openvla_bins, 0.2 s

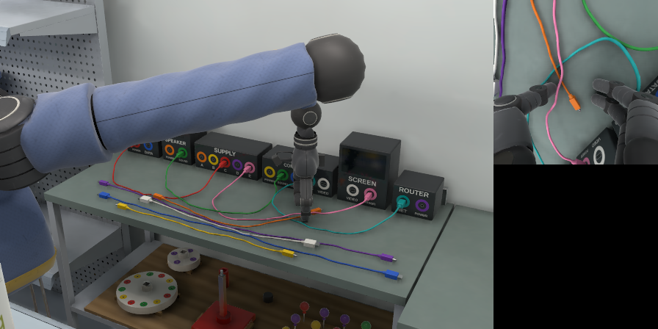R 153 114 1651, 2 91 41, 3 -41 91, 61, tips 0 -45 173, 15 38 170, -15 40 172. Base. Camera 824, -2 -91 -42

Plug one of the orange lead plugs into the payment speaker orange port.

127 117 123 128 128 128 144 128 123 130 128 137 131 128 133 129 128 128 128
